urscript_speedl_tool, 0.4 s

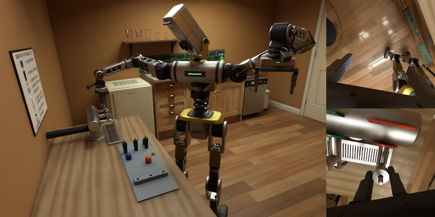R -453 438 1387, 0 100 0, -70 0 71, 30. L 416 218 764, 0 100 0, -91 0 41, 110. Base. Camera 641, -2 34 94, 100 5 0

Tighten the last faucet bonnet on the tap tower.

speedl(in_tool([0.002, 0.002, -0.001, 0.01, -0.02, -0.10]), a=5) # right
rq_move(150) # right
speedl(in_tool([0.000, 0.000, 0.000, 0.00, 0.00, 0.00]), a=5) # left
rq_move(0) # left
set_base([0.000, 0.000, 0.000])
